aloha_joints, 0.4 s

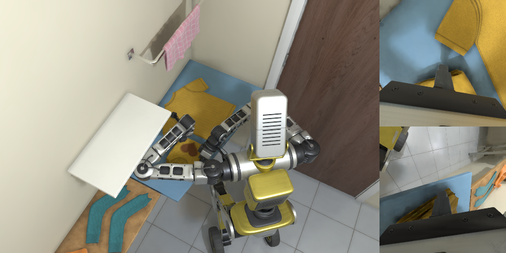R joints 92 -16 -87 101 -83 53 -113, 147 254 38, -34 52 -78, -63 49 60, 0. L joints 89 79 -75 137 -96 108 -118, 318 333 37, 14 26 -95, 14 -96 -25, 0. Torso joints 228. Base. Camera -485 447 1554, 49 -11 -86, -23 -97 0
[1.554, 1.378, -1.317, 2.391, -1.667, 1.885, -2.057, 0.00, 1.604, -0.280, -1.526, 1.757, -1.445, 0.930, -1.970, 0.00, 0.228, 0.000, 0.000, 0.000]

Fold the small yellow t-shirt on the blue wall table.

[1.555, 1.386, -1.312, 2.348, -1.678, 1.882, -2.110, 0.00, 1.596, -0.242, -1.520, 1.793, -1.438, 0.936, -2.015, 0.00, 0.228, 0.000, 0.000, 0.000]
